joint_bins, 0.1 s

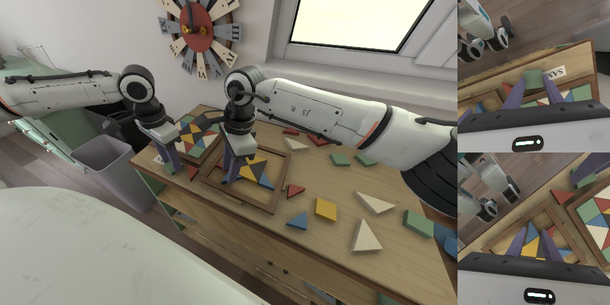R joints 92 -12 -87 70 -83 89 -53, 388 160 49, -9 8 -99, 70 71 0, 41. L joints 110 81 -108 126 93 -89 32, 345 350 36, 0 0 -100, 20 98 0, 48. Torso joints 296. Base. Head 27 46. Camera 142 36 425, 62 31 -72, 45 -89 0

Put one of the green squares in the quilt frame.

128 128 128 128 128 128 128 95 128 128 128 128 128 128 128 86 128 128 128 128 128 128
